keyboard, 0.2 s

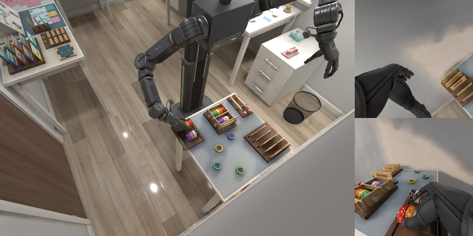R 67 920 548, 62 70 37, 53 -2 -85, 31, tips 13 9 105, 12 69 105, 5 38 53, -8 35 48, -18 35 43. L 585 549 599, 0 100 0, -53 0 85, 81, tips 13 10 103, 18 -89 104, 3 -90 105, -11 -90 102, -24 -88 86. Base. Camera 986, 1 84 54, 100 -1 0

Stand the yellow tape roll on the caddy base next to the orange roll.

R> d17 r9 s11 k9 q5 j5 z7 thumb 0 -2 0 index 0 2 0 middle 0 0 3 ring 0 0 3 little 0 -1 3
